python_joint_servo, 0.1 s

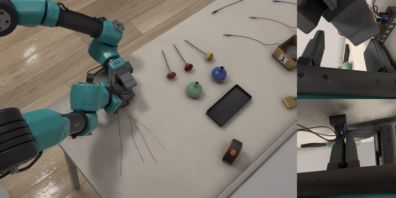R joints -8 61 95 -150 22 134, 786 2 820, 69 16 -70, -23 97 0, 4. L joints 2 77 45 74 70 -34, 816 15 837, 18 -98 -6, 4 7 -100, 70. Camera 537 -540 1860, 27 42 -86, 92 -37 11
right.servo_j([-0.138, 1.065, 1.652, -2.627, 0.377, 2.344])
right.gripper.move(0.004)
left.servo_j([0.035, 1.342, 0.792, 1.297, 1.230, -0.599])
left.gripper.move(0.070)

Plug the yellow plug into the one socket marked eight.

right.servo_j([-0.134, 1.076, 1.650, -2.635, 0.377, 2.350])
right.gripper.move(0.000)
left.servo_j([0.036, 1.349, 0.793, 1.282, 1.218, -0.607])
left.gripper.move(0.073)
